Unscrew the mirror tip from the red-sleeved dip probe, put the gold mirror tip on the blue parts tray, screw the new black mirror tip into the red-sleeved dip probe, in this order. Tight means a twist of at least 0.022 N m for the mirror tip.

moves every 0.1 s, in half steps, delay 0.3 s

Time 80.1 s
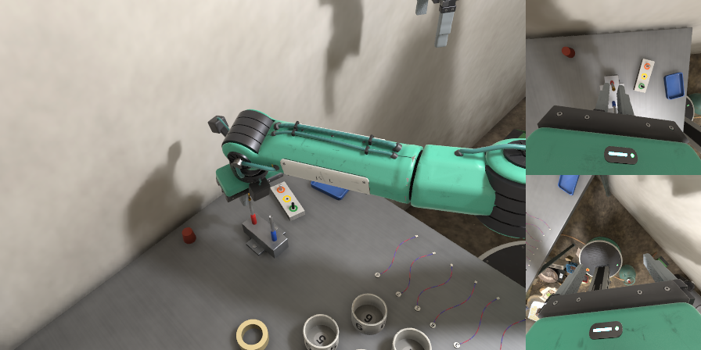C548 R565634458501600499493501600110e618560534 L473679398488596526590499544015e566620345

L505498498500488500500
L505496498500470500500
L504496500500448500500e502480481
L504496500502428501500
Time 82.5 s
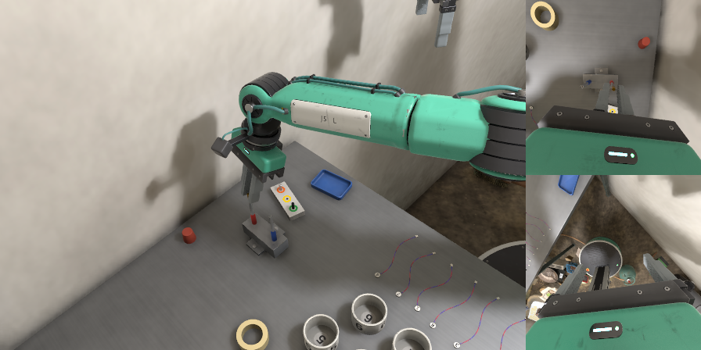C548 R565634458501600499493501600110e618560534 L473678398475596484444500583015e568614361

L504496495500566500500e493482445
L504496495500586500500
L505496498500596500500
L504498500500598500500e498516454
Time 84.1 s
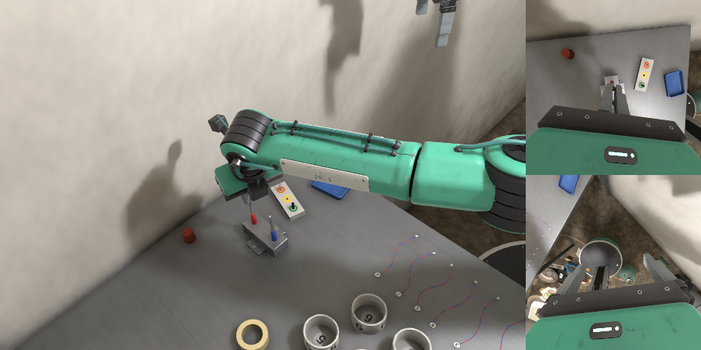C548 R566634458501600499493501600110e618560534 L473679398488596526590500543005e566619346

L505496498502448501500
L504496500502428501500e502476481
L504496500501416498500
L504496500501414498500
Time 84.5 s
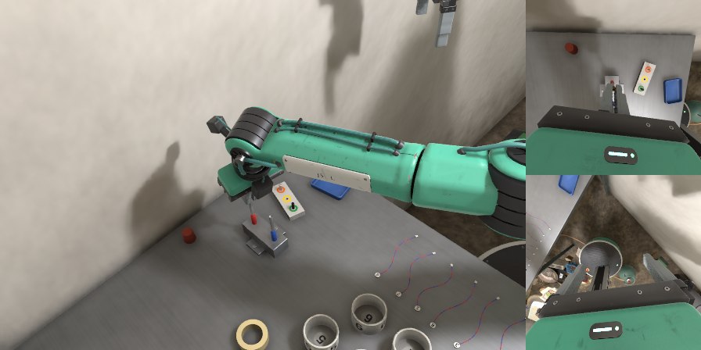C548 R566634458501600499493501600110e618560534 L473679398481596523578500563005e566617341

L504496500503414499500e500482535
L504496500504412500500
L504496500503412499500
L504496500503412499500
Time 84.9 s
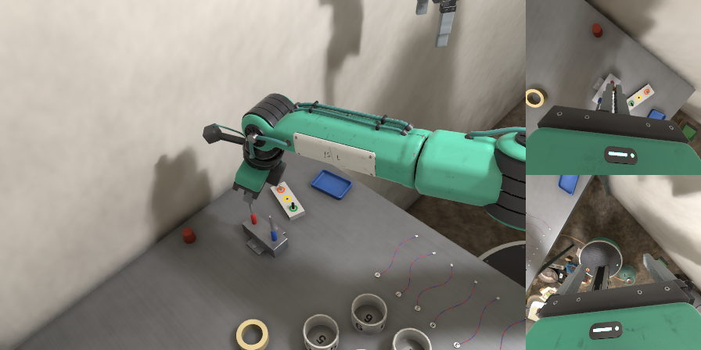C548 R566634458501600499493501600110e618560534 L473679398472596508531501595005e566612341

L504496500503422499500
L505496498502440501500
L505496498502462501500
hold
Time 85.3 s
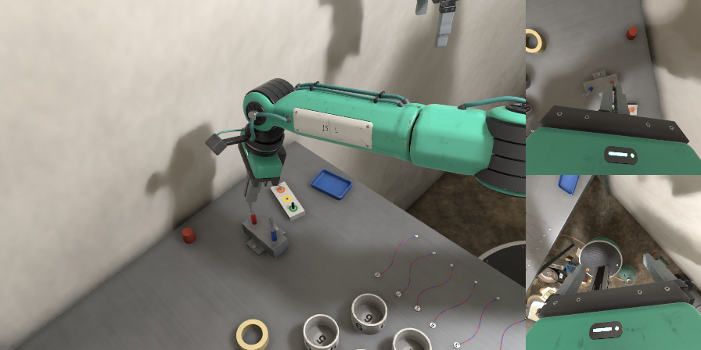C548 R565634458501600499493501600110e618560534 L473678398474596487460501591005e567612356

hold
L505498498502500501500
hold
hold
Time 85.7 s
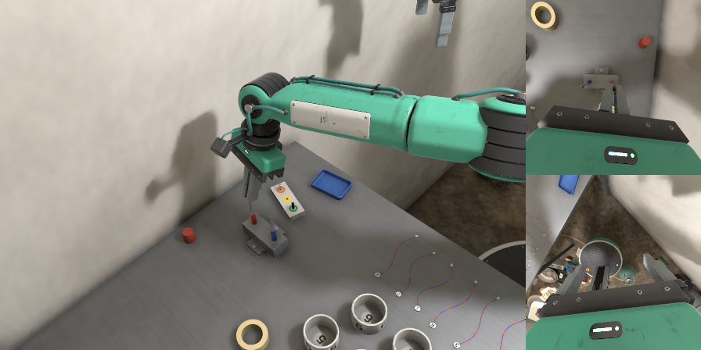C548 R566634458501600499493501600110e618560534 L473678398476596483445500583005e568615361

L505498498500500500510
hold
hold
L504496495
L504496495502514501500e497490492
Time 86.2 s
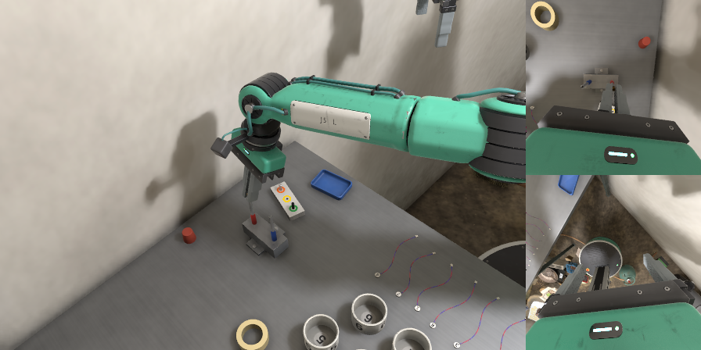C548 R566634458501600499493501600110e618560534 L473678398476596483445500583014e568615361

L503496497500542500500
L503496497499568502500
L503498497502586501500
L503498497500594500500
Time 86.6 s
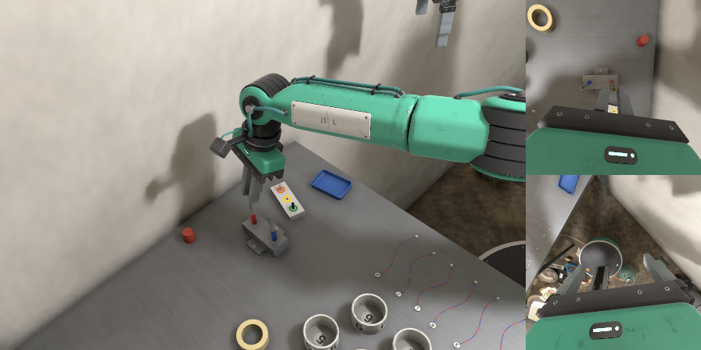C548 R565634458501600499493501600110e618560534 L473678398474596486452500588015e568613360

L505498498499598502500e495512455
L504498500500598500500
L503496497500598500500
L503500497499592502500
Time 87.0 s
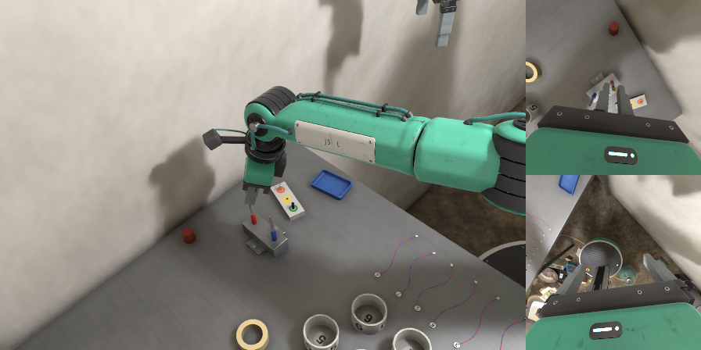C548 R565634458501600499493501600110e618560534 L474679398472596507526500596015e567611342

L502500494499578502500e500530526
L503500497500556500500
L504498500500534500500
L507500499500518500485
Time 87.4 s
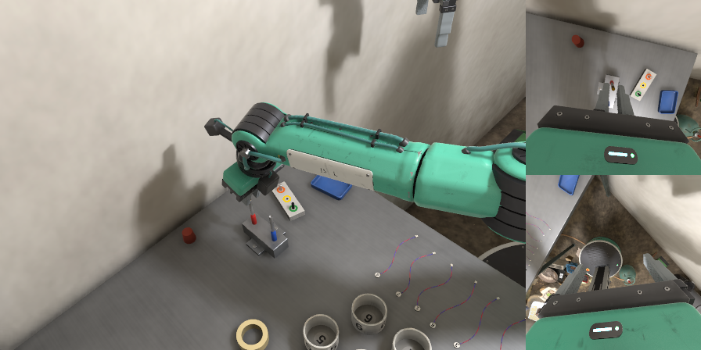C548 R565634458501600499493501600110e618560534 L473679398483596524581500558015e566617342

hold
hold
hold
L505496498499488502500
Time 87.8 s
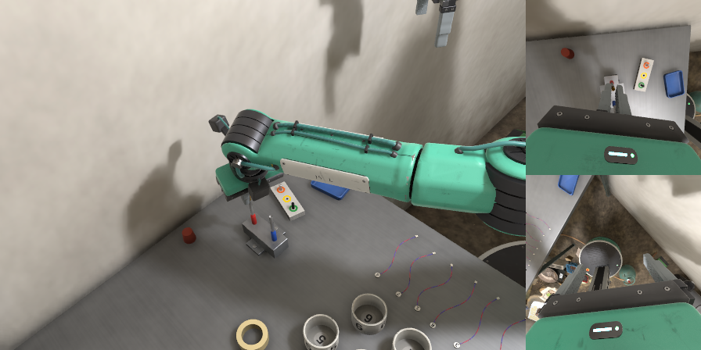C548 R565634458501600499493501600110e618560534 L473679398488596527590499543005e566619345

L504496500499470502500
L504496500500448500500
L503494499503426499500e500478489
L504494500503416499500
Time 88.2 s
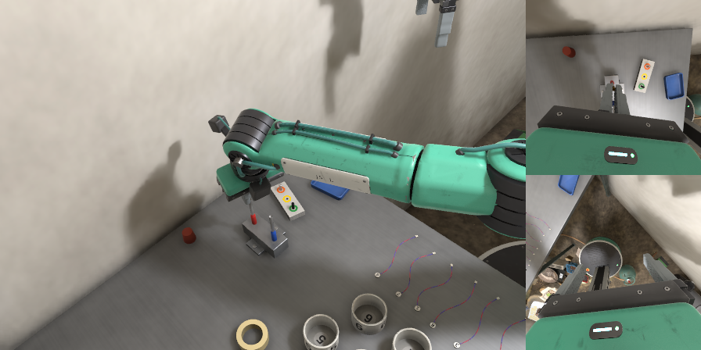C548 R565634458501600499493501600110e618560534 L473679398485596525587500550005e566619344

L504494500502414501500e500474515
L504494500503414499500
L504494500503412499500
L503494499501412498500e505500565
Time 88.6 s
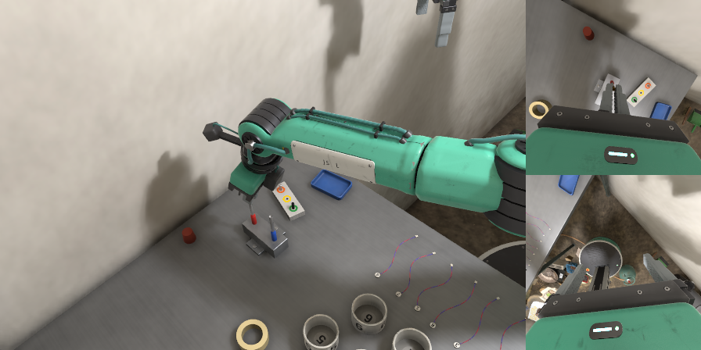C548 R566634458501600499493501600110e618560534 L473679398473596511539501592005e566612341

L503496499501412498500
L503496497502422501500
L505496498501442503500
L504496495502464501500
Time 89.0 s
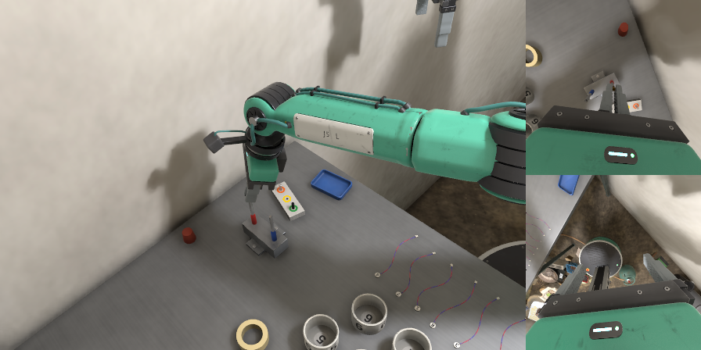C548 R565634458501600499493501600110e618559534 L473679398472596494481501598005e567610349

L506496496500484500500
hold
L506496496500500500500
hold
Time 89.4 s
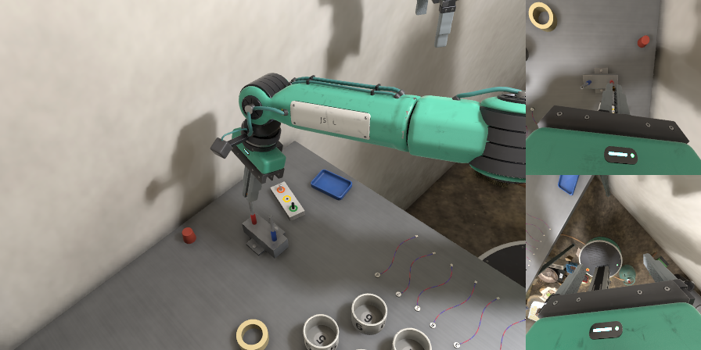C548 R565634458501600499493501600110e618559534 L473678398476596484445500583005e568614361

L506496496500500500510
hold
hold
hold
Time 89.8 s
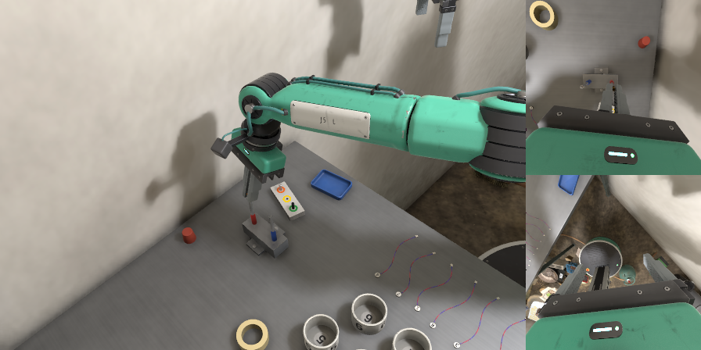C548 R565634458501600499493501600110e618559534 L473678398476596484445500583005e568614361

L503498499500514500500
L503498499500542500500
L503496497500568500500e496480444
L504496495499586502500
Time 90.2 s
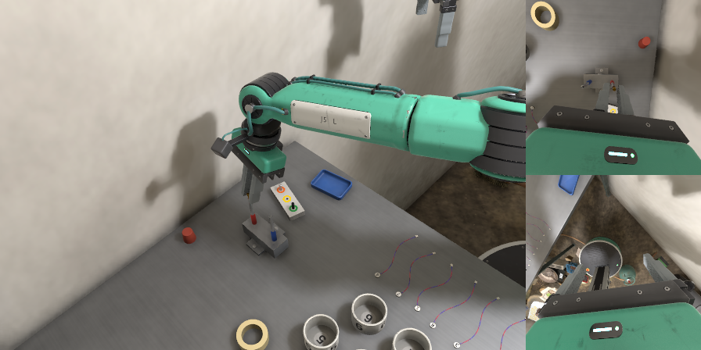C548 R566634458501600499493501600110e618559534 L473678398475596485448500586015e568614360

L505496498499594502500
L503498497500598500500e498516454
L503500497500598500500
L503498499500598500500
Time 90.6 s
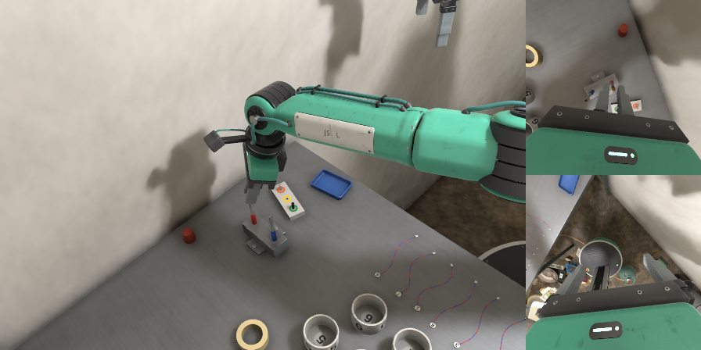C548 R566634458501600499493501600110e618559534 L474678398471596502507501600015e567610345

L503500497500590500500
L504500495499578502500
L505500498499558502500
L504500500500534500500
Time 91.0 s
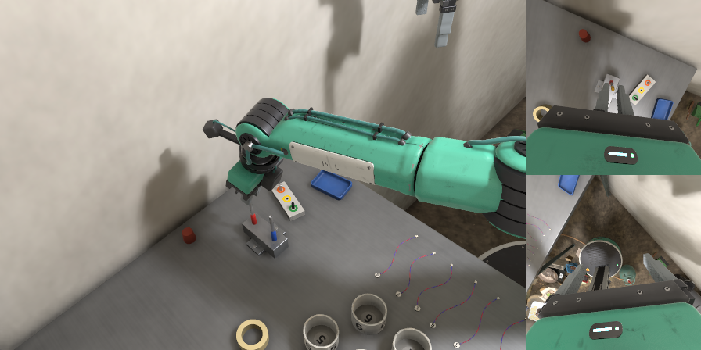C548 R565634458501600499493501600110e618560534 L473678398480596521572500569015e566616340

L504498500500518500485
L503496497
hold
hold
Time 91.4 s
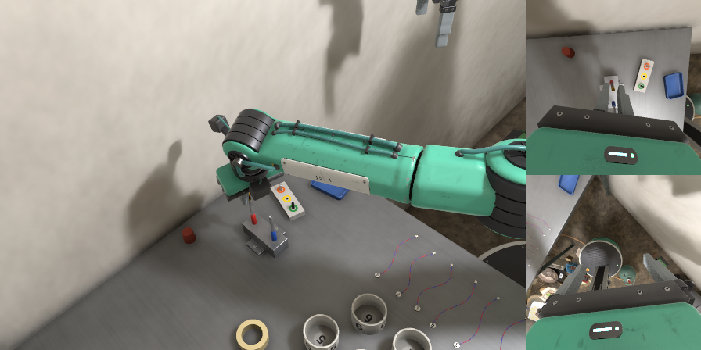C548 R565634458501600499493501600110e618560534 L473678398488596526590500544011e566620345

Re494502498 L505498498500488500500e500494500
L505498498500468500500
L505496498500448500500
L505496498500428500500
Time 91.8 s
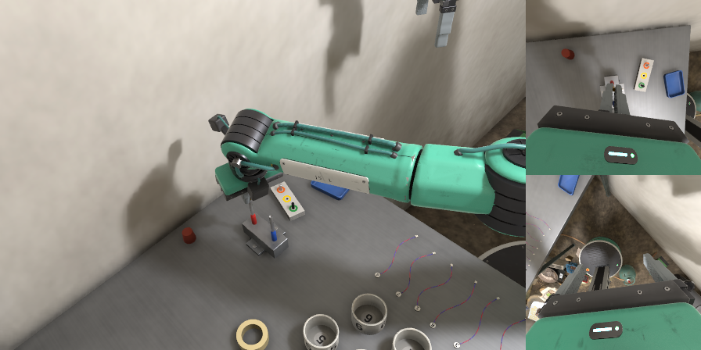C548 R566634458501600499493501600110e618560534 L473678398487596526589500546005e566619344

L505496498501416498500e504472500
L505496498503412499500
L504496500503412499500
L504496500501412498500e505492550
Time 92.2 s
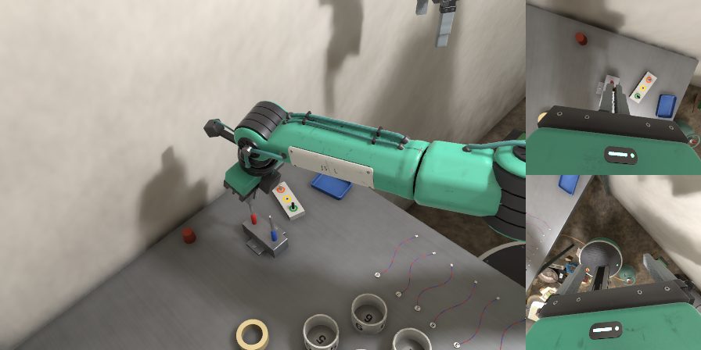C548 R565634458501600499493501600110e618560534 L473679398475596515554500584005e566613340

L504496500501412498500
L505496498503412499500
L505496498502422501500
L505496498500440500500
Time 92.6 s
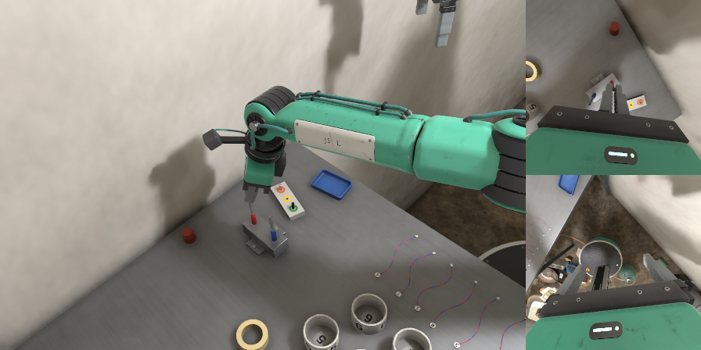C548 R565634458501600499493501600110e618560534 L473678398471596499498501600005e567610346

L505498498500462500500
hold
hold
hold
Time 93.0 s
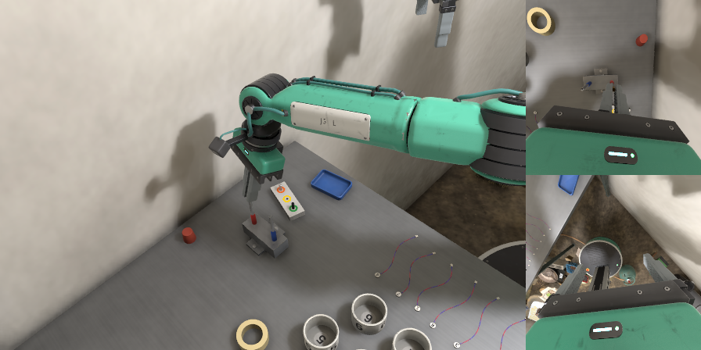C548 R565634458501600499493501600110e618560534 L473678398475596484448501585005e568613359

L506498496
hold
hold
L507498499500498500510
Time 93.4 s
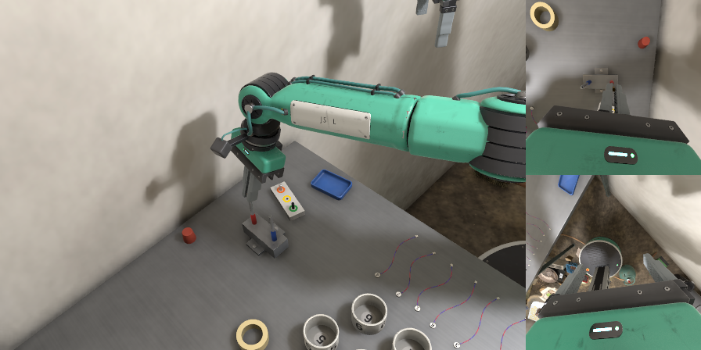C548 R566634458501600499493501600110e618560534 L473678398476596484445500584005e568615361

hold
L505496498
L504496495
L503498497500516500500e501494492
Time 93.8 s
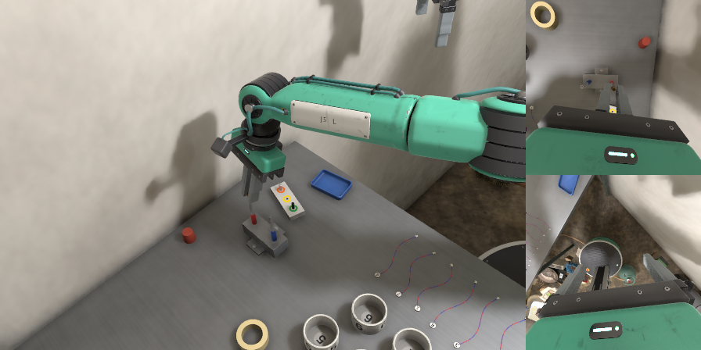C548 R566634458501600499493501600110e618560534 L473678398476596483444500583015e568615361

Re496502498 L503496497500542500500
L504496495502566501500e491478444
L506498496502586501500
L503494497499596502500
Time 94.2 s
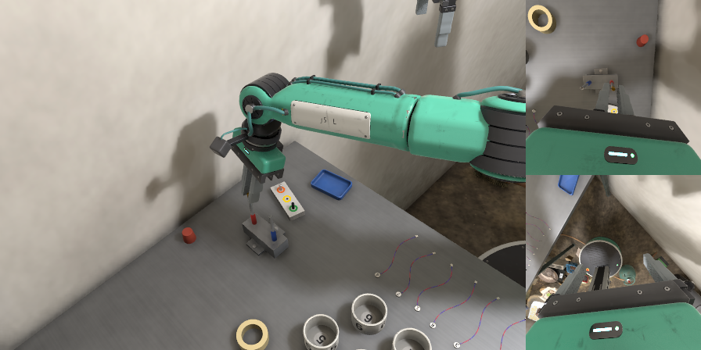C548 R565634458501600499493501600110e617559534 L473678398474596487457501591015e568612357

L503498499499598502500
L503500499500598500500
L503500497500598500500e495536491
L502498496500592500500
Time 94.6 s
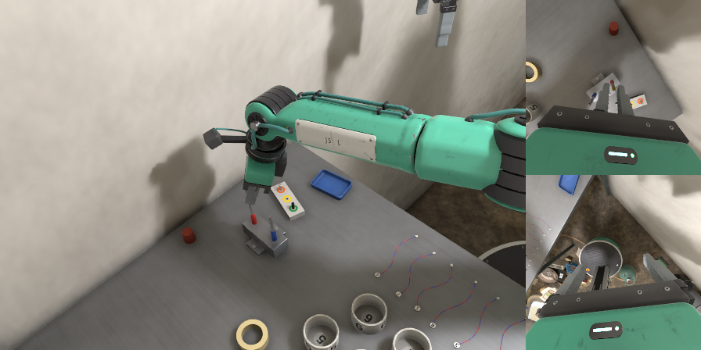C548 R566634458501600499493501600110e618560534 L474678398472596507526500596015e566611342

L502498496499578502500
L505500498499556502500
L505498498500534500500
L505498498500518500485
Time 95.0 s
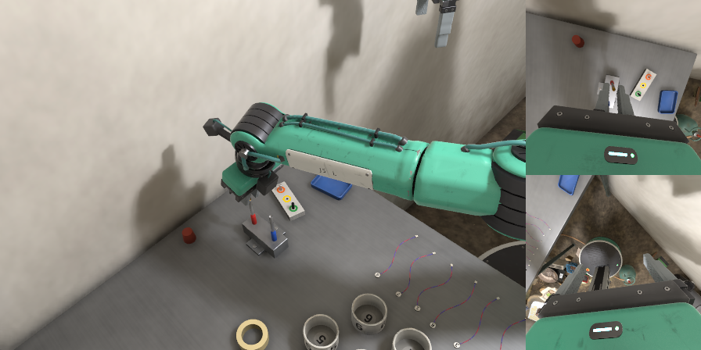C548 R565634458501600499493501600110e618560534 L473678398482596523577500563015e566616341

hold
hold
hold
L505498498500488500500
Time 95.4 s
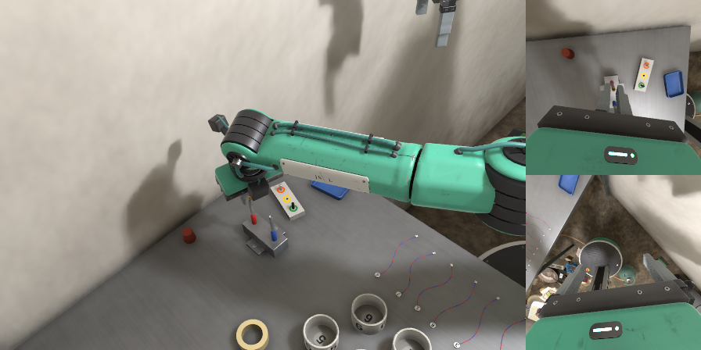C548 R565634458501600499493501600110e618560534 L473678398488596526590500543005e566620345

L505496498500470500500e501490487
L505496498500448500500
L505496498502428501500
L504494500503416499500e503472499
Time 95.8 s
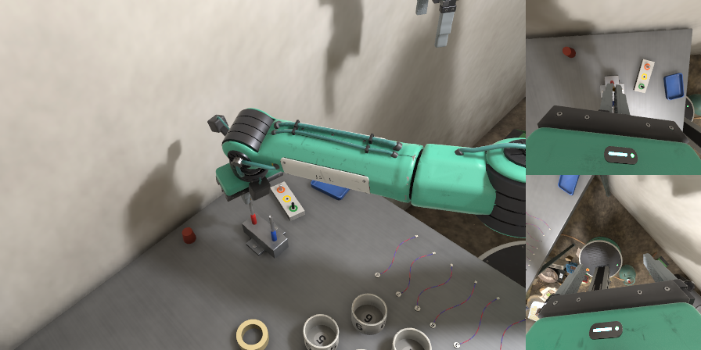C548 R566634458501600499493501600110e618560534 L473678398486596525587500550005e566619345

L504494500503412497500
L504494500501412498500
L504494500503414499500e500488550
L504494500503414499500
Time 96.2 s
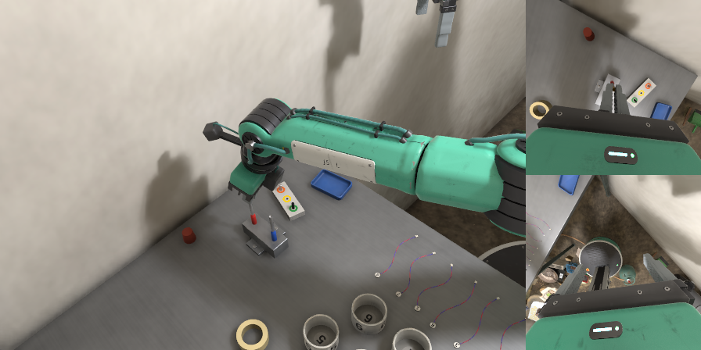C548 R566634458501600499493501600110e618560534 L473679398473596511539501592005e566612341

L504496500502412501500
L505496498502422501500
L505496498502440501500
L505496498502462501500
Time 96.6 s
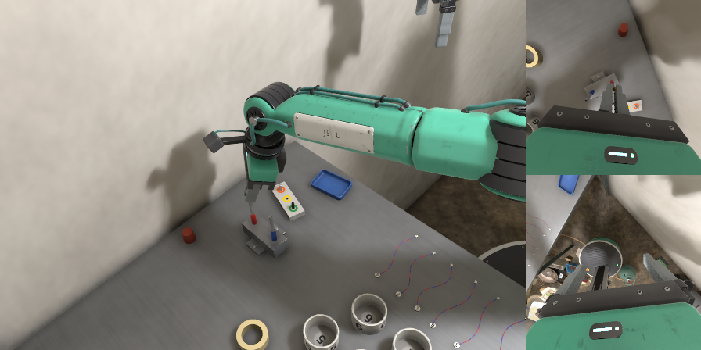C548 R565634458501600499493501600110e618560534 L473678398472596494481501598005e567610349

L505496498502484501500
hold
hold
hold
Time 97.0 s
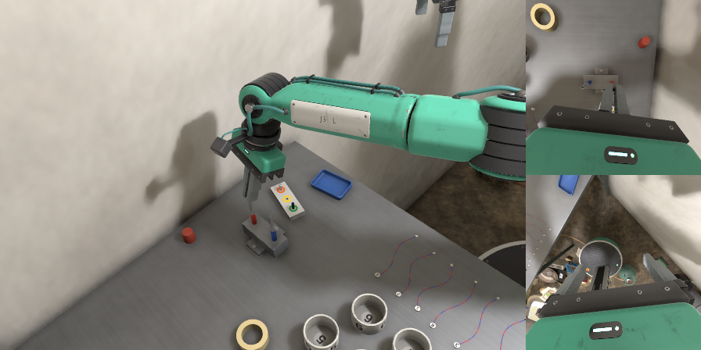C548 R565634458501600499493501600110e618560534 L473678398476596483445501583005e568614361

L505496498500500500510
hold
hold
hold
L504498495502516501500
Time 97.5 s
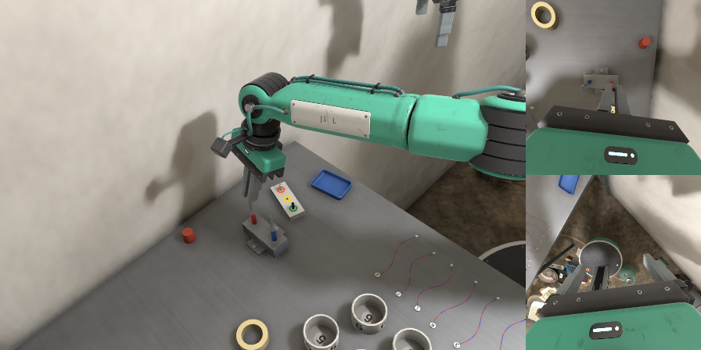C548 R566634458501600499493501600110e618560534 L473678398476596483444501583015e568614362

L503498497502542501500e493484460
L503496497500566500500
L505496498500586500500
L503496497500596500500e496500442
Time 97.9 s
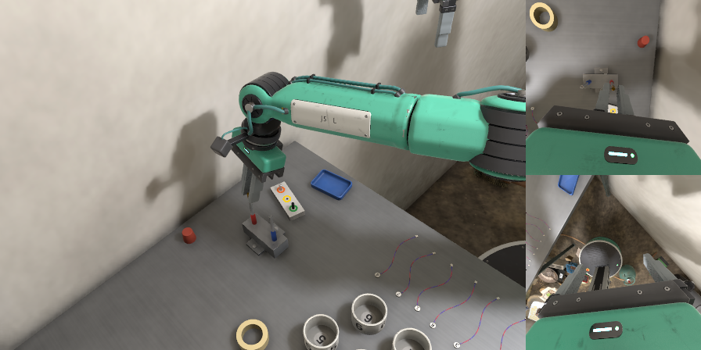C548 R565634458501600499493501600110e618560534 L473678398474596486453500588015e568612356

L503498497499598502500
L503498499499598502500
L503500497500598500500
L503500497500590500500e498536510
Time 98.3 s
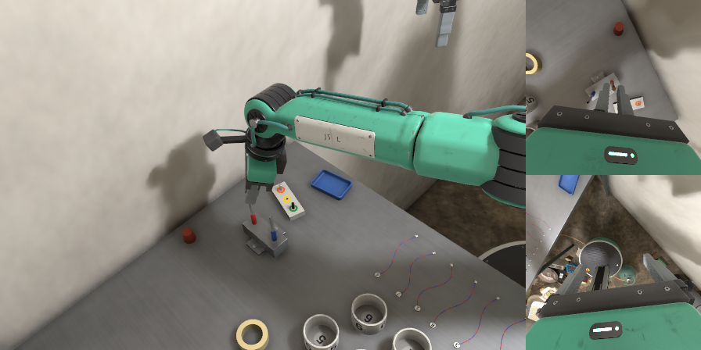C548 R566634458501600499493501600110e618560534 L473678398471596504517501599015e567610343

L503500497500578500500
L505498498499558502500
L505500498499534502500
L503500497500518500485
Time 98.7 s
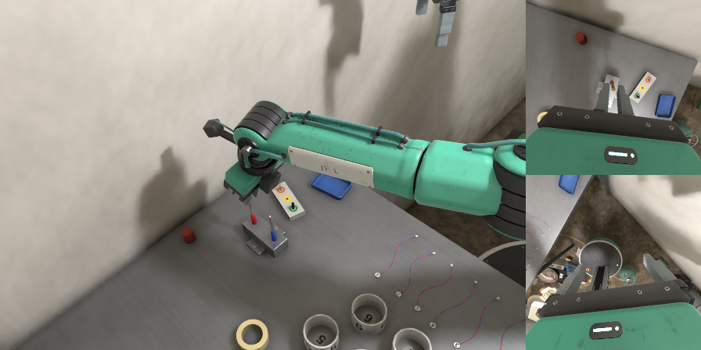C548 R565634458501600499493501600110e618560534 L473678398482596522577500564015e566617342

L505498498
hold
hold
L505496498500488500500
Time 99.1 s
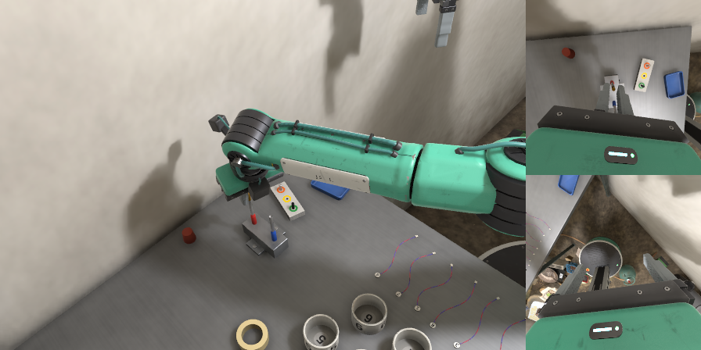C548 R566634458501600499493501600110e618560534 L473679398488596526590500543005e566619346

L505496498500468500500
L505494498502448501500e499480478
L504494500502428501500
L504494500501416498500
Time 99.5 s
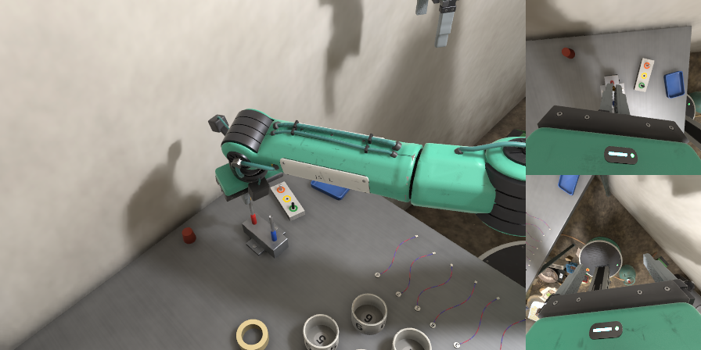C548 R566634458501600499493501600110e618560534 L473679398486596525587500550005e566618343

L504494500503414499500
L504494500503412499500e500480535
L504494500503412499500
L504494500503412499500
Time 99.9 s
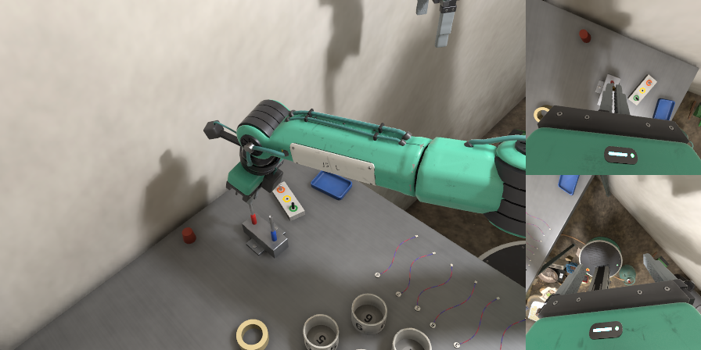C548 R566634458501600499493501600110e618560534 L473679398475596515554501584005e566613340

L503494499503414499500
L504494500502422501500
L503496497502440501500
L503496497502462501500
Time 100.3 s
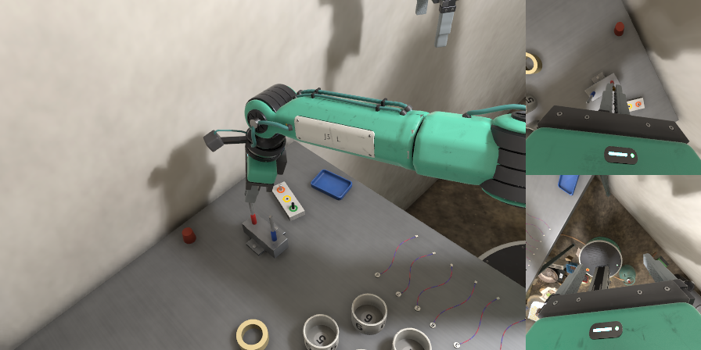C548 R565634458501600499493501600110e618560534 L473679398472596494481501598005e567611352

hold
hold
hold
hold
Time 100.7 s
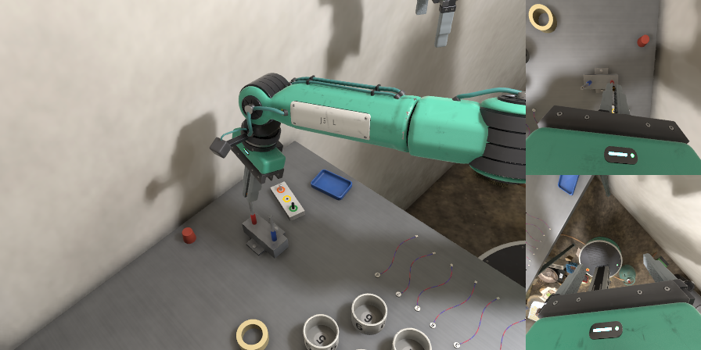C548 R566634458501600499493501600110e618560534 L473678398476596483445501583005e568615361

L503496497500500500510
hold
hold
hold
